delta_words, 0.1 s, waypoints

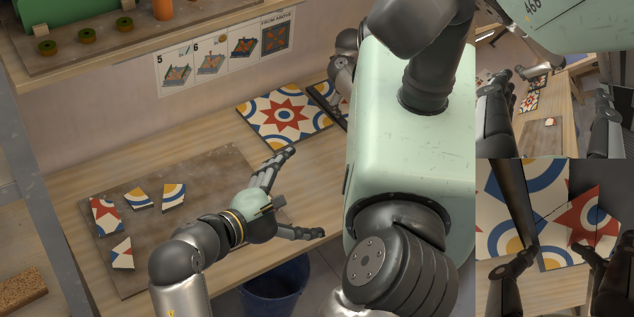R 316 1147 1232, 14 99 5, 88 -14 46, 53, tips 0 -36 145, 23 102 130, 0 34 147, -23 101 131. L 108 819 659, 73 25 63, 42 56 -71, 126, tips 0 76 145, 23 -74 147, 0 -74 147, -23 -74 147. Camera 1190, 0 74 67, 100 0 0

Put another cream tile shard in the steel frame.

R left 3 up 14 near 2 open 17t500490500i500501499m500510500r500502498 L right 0 ccw 1
